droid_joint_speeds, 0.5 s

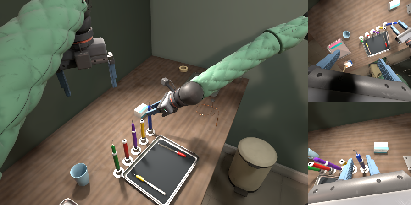R joints 117 3 -113 105 -126 37 -98, 694 347 153, 50 60 -63, 76 -65 0, 38. L joints 7 119 15 107 124 -100 23, 542 560 426, 0 0 -100, 0 -100 0, 110. Torso joints 487. Camera 66 532 731, 74 -23 -63, -31 -95 -2

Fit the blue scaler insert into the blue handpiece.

[0.16, 0.14, 0.04, 0.21, 0.10, 0.03, 0.02, 0.66, 0.00, 0.00, 0.00, 0.00, 0.00, 0.00, 0.00, 0.00, 0.001]
